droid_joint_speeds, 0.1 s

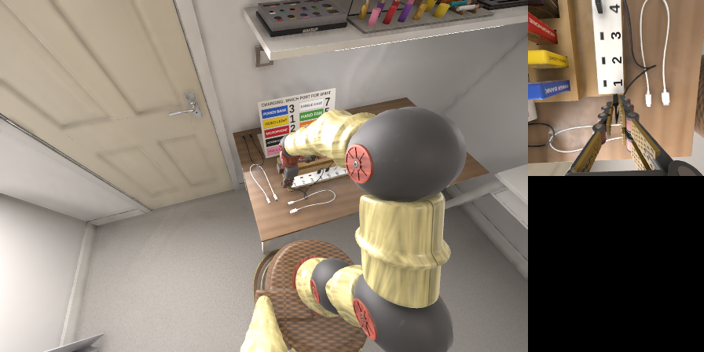R joints -13 -7 44 106 -5 37 -90, 449 85 68, 1 -5 -100, -96 -28 1, 11. Torso joints 122. Base. Camera 42 193 817, 51 0 -86, 1 -100 0

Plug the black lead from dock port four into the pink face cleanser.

[-0.41, 0.00, 0.10, -0.07, -0.96, 0.20, 1.16, 0.93, 0.000, 0.000, 0.000, 0.00]
